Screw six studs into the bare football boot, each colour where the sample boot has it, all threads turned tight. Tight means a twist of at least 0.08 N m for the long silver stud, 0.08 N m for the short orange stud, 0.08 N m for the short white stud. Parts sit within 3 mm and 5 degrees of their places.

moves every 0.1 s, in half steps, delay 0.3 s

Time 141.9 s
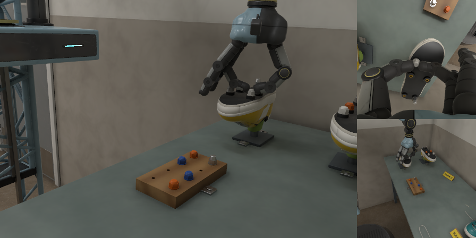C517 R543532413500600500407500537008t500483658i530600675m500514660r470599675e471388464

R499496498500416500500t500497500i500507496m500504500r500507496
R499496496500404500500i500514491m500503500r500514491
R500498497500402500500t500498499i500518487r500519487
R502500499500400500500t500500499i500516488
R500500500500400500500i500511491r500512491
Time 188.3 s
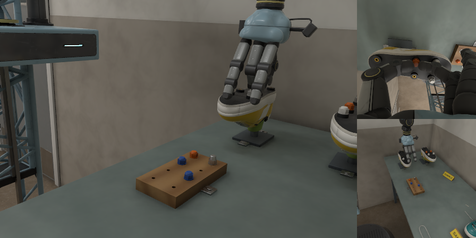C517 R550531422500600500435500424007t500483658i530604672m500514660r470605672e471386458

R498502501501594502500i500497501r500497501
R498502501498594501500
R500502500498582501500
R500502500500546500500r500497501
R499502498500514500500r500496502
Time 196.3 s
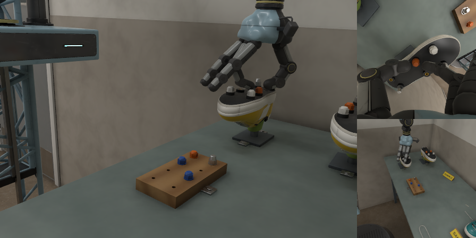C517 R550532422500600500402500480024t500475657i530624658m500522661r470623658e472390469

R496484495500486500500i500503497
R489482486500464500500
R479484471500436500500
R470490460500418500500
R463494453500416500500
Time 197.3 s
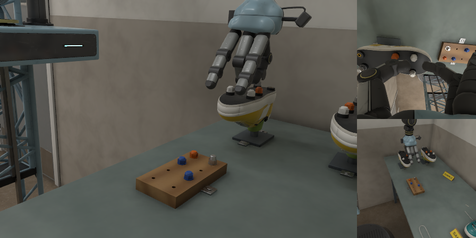C517 R541527410500600500447500415024t500475657i530622659m500522661r470624657e466380452

R461530451500418500500
R463536453500420500500
R460546450500428500500
R461558447500444500500
R465570456500470500500
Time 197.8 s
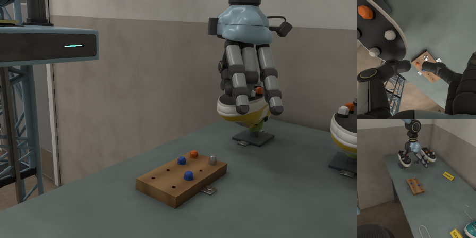C517 R530533397500600500522500402024t500475657i530622659m500522661r470624657e464376435

R475570469
R488560484
R495544494
R499526498
R500514500
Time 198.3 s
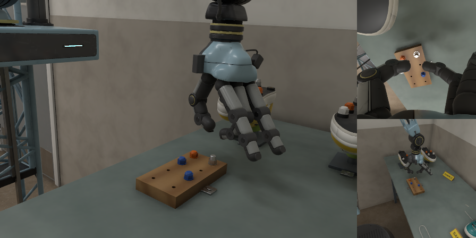C517 R521550386500600500553500415024t500475657i530622659m500522661r470624657e470381419

hold
hold
hold
R498510501t500501500i500503498m500498499
R498522501t500504500m500495499
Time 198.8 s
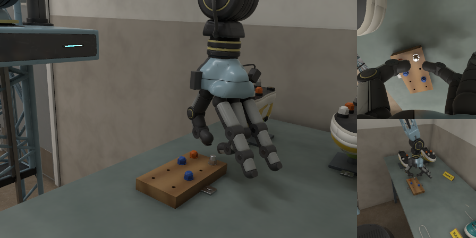C517 R521555385500600500553500415024t500475657i530622659m500522661r470624657e474384416

R500526500t500502500m500497499
R500520500t500506498i500496503m500491496r500495504
R499510498t500501500i500501499m500498500r500501500
Ri500501500m500498500r500501500
Rt500504498i500496503m500493497r500496503
Rt500501501i500501499m500502502r500500499
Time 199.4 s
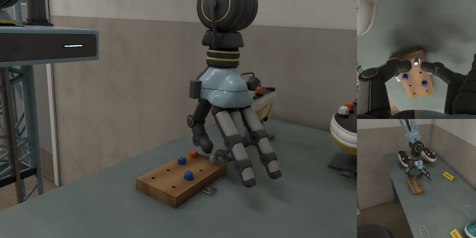C517 R521560385500600500552500415016t500478657i530623658m500518659r470623658e477387415

Rm500501502
Rt500503502m500500503
Rt500505501m500496501
Rt500505500m500495500
Rt500505500i500503497m500495500
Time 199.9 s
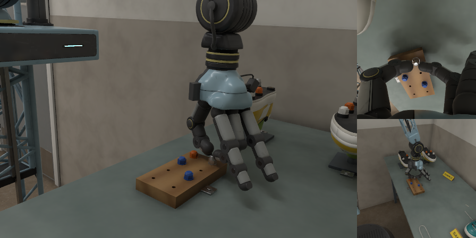C517 R521560385500600500552500415011t500481657i530620661m500515659r470618662e477387414

Rt500500499m500499499
Rt500502498i500501499m500496497r500504496
R500502500t500503497i500498502m500494496r500499500
Ri500495504r500497503
Ri500494505r500496503
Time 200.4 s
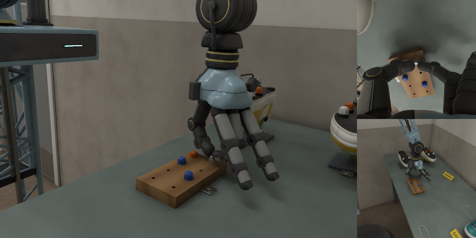C517 R521560385500600500552500415005t500484659i530621660m500512661r470619662e477387414

Ri500495504r500498502
Ri500497502r500497502
R500498500
R500492500
R500482500i500497502
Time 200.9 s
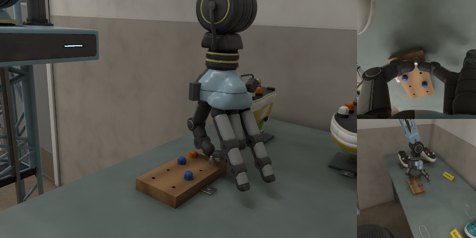C517 R521560385500600500552500415005t500484658i530614666m500512660r470614666e477388414

R500464500500498500500
R500446500500488500500i500496503r500503498
R500428500500448500500
R500420500498408501500i500499500
R501418502498390501500i500502498
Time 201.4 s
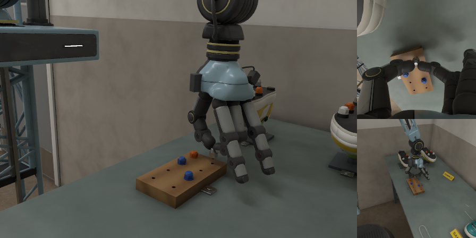C517 R521555385500600500554500416005t500484658i530610669m500512660r470608671e475385416

R505420506500388500500
R511426514500392500500i500497501e444468484
R517432522501394502500i500494503
R529442536500394503500i500493504
R535450544500392500500i500494503
